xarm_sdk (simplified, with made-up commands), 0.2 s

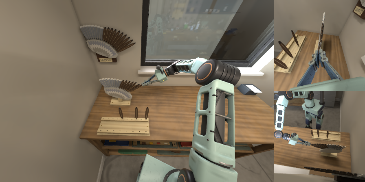R 547 347 243, -34 74 -57, 75 58 31, 2. Base. Head 24 45. Camera -6 168 737, 65 29 -71, 41 -91 0
arm.set_servo_cartesian([547.0, 346.5, 243.2, 151.5, -49.3, 150.2])
arm.set_gripper_position(12)
base.move(0.0, 0.0, 0.0)
head.move(23.9, 44.9)

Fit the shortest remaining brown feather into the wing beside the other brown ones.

arm.set_servo_cartesian([545.4, 350.2, 239.2, 151.5, -49.2, 150.2])
arm.set_gripper_position(0)
base.move(-0.1, 0.2, 0.0)
